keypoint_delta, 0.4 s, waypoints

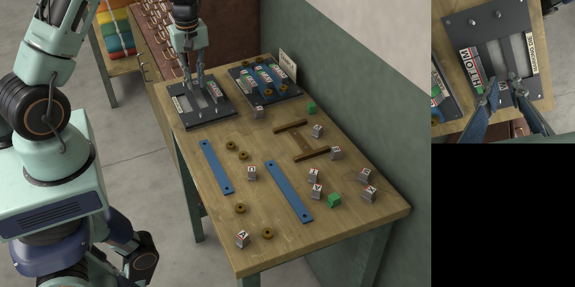R -126 700 1036, -1 100 0, -95 -1 -33, 20. Base. Camera 1622, -6 68 73, 100 9 0

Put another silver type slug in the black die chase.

R500506503495500498504500500 B500500500
